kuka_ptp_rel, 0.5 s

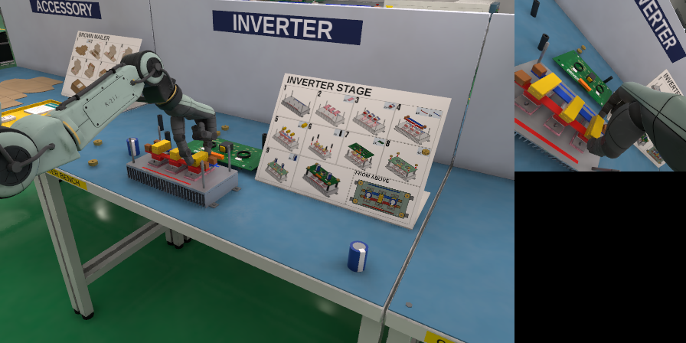R joints -7 3 103 -15 -71 4, 594 21 102, -1 -20 -98, 100 -1 0, 32, tips 19 20 149, 20 88 150, 8 54 76, -13 52 67. Torso joints 763. Base. Camera -74 -586 517, 74 48 -46, 54 -84 0

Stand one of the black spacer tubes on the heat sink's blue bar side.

PTP_REL {A1 0.01, A2 0.54, A3 2.80, A4 0.27, A5 -3.24, A6 -0.89}
GRIP(35.4)
SET_thumb({thumb_x 1.1, thumb_y 0.8, thumb_z 0.1})
SET_index({index_x -0.1, index_y 4.3, index_z 0.1})
SET_middle({middle_x -1.0, middle_y -1.2, middle_z 12.0})
SET_ring({ring_x 0.0, ring_y -3.5, ring_z 10.6})
